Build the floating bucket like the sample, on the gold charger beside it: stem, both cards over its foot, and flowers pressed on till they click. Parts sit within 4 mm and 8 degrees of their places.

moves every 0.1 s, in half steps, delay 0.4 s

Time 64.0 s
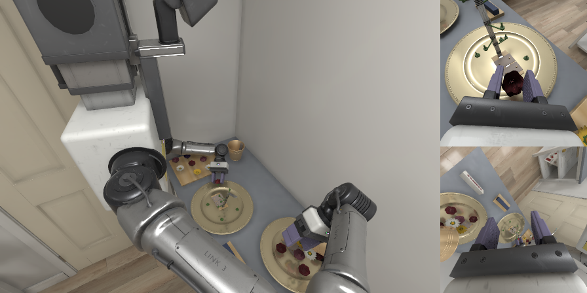C541 R550645315443582488419442491060e527593256 L496725431487545412404517523037e422683464

L542502475498534492500e590480504
L542506472504534491500e588480490
L542508468511534490500
L542508465515532491500
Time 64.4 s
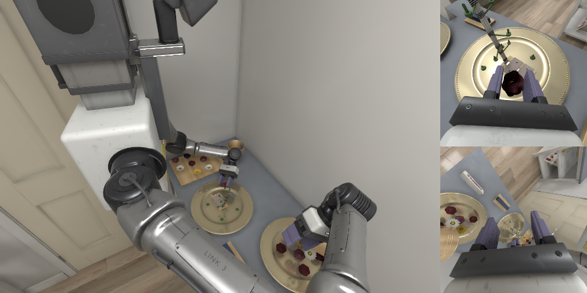C541 R550645315443582488419442491060e527593256 L505726426467543416415525547037e440682464

L543508464518532490500
L542510465521532490500
L539512466521530490500
L534514467523528491500
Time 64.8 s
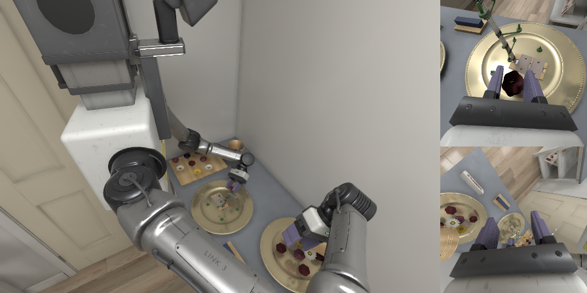C541 R550645315443582488419442491060e527593256 L514727420450549429431527567037e458678463

L525516469525526490500
L519516472528524490500
L514516475527522489500
L510514480523518491500
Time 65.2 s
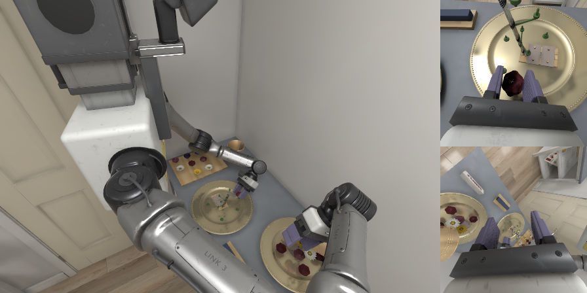C541 R550645315443582488419442491060e527593256 L522729413440562449450521584037e474673455

L507510486519514493500
L504508491512508496500
hold
hold
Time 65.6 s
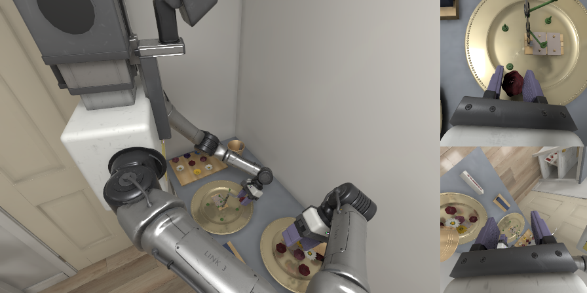C541 R550645315443582488419442491060e527593256 L526732407438573472466507594037e482670446

hold
hold
L492500497
L484500495
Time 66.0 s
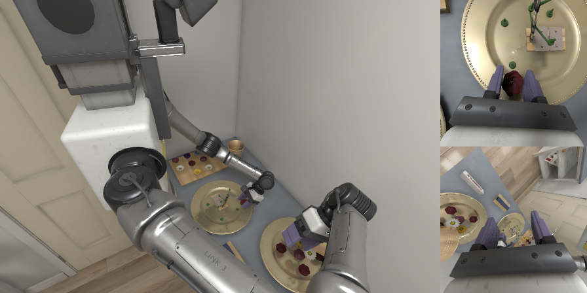C541 R550645315443582488419442491060e527593256 L527734405439577481471500596037e485668443

L472502491
L467502488502502501500
L465502487
L472502489
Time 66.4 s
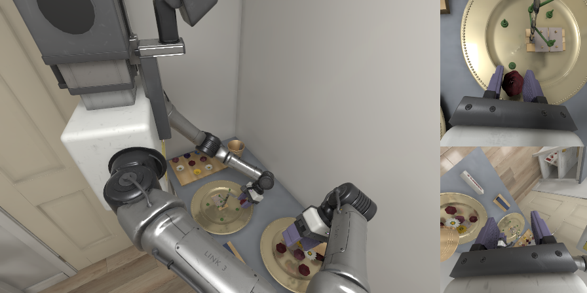C541 R550645315443582488419442491060e527593256 L526734405439577481471500596037e484669443

L483504494
L494506498
L501508498
L500510500
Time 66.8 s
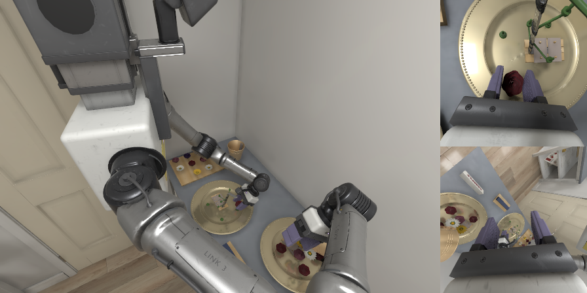C541 R550645315443582488419442491060e527593256 L520734403438577482472500596037e479672445

L498512499
L500514500
L497512501
L499508502501500498500
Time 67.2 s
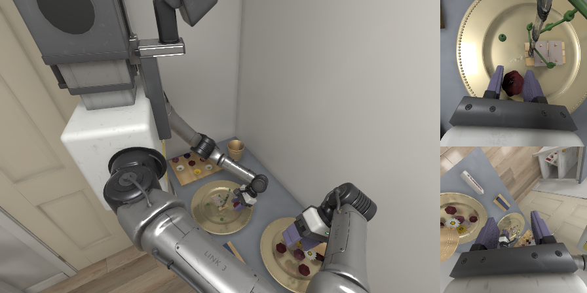C541 R550645315443582488419442491060e527593256 L518735402438576482472500596037e478673445

hold
hold
hold
hold
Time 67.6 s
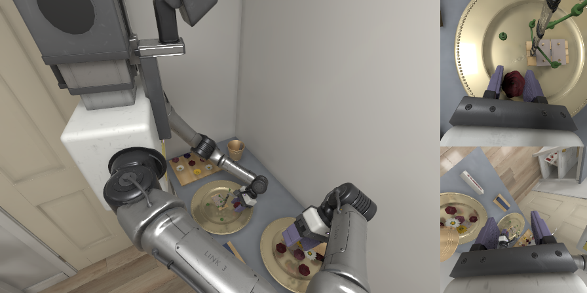C541 R550645315443582488419442491060e527593256 L518737402438577482472500596038e478673444

hold
L499500502
L499498502
L499496502
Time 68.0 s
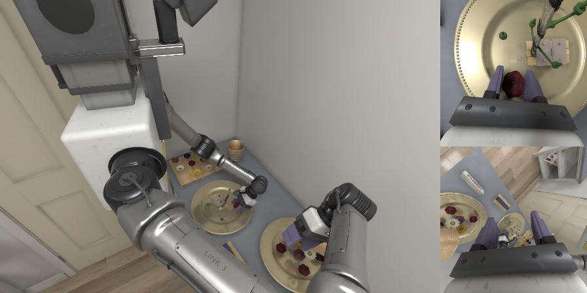C541 R550645315443582488419442491060e527593256 L518738402439577482472500596037e478673444

L499496502
L499496502499498502500
hold
L499498502
hold
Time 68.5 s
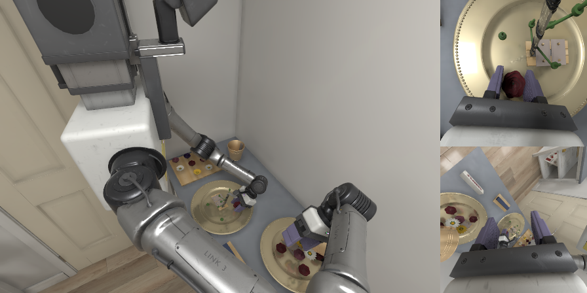C541 R550645315443582488419442491060e527593256 L518737402439577482472500596037e478673444

hold
hold
hold
L500502500
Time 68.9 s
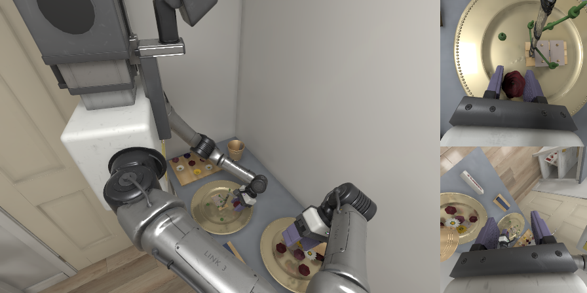C541 R550645315443582488419442491060e527593256 L518737402438576481471500596037e477673445

L500504500
L500504500
L500504500
hold
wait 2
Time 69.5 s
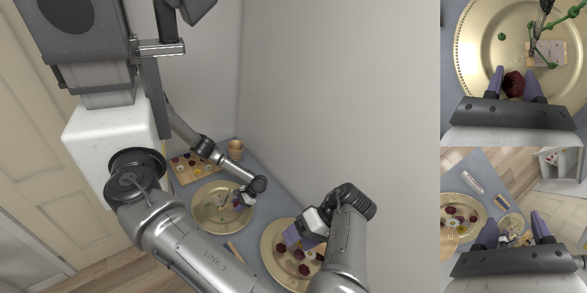C541 R550645315443582488419442491060e527593256 L518737402438576481471500596037e477673445

hold
L503502499
hold
L501500498
hold
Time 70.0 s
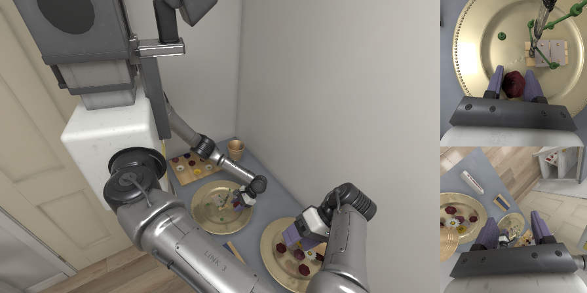C541 R550645315443582488419442491060e527593256 L518737402438576481471500596037e477673444

hold
hold
L500502500
hold
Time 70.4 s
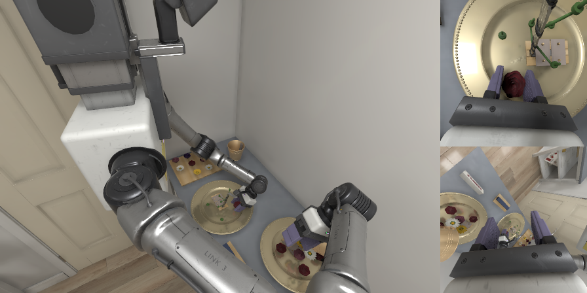C541 R550645315443582488419442491060e527593256 L518737402438576481471500596037e478673444

L500504500
L500504500
L500506500
L500506500
L500504500
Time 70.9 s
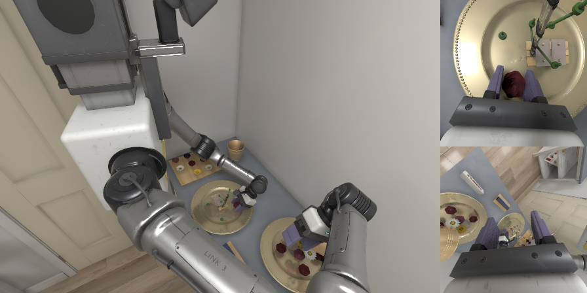C541 R550645315443582488419442491060e527593256 L518738402438576481471500596037e478673444

L500502500
hold
hold
hold
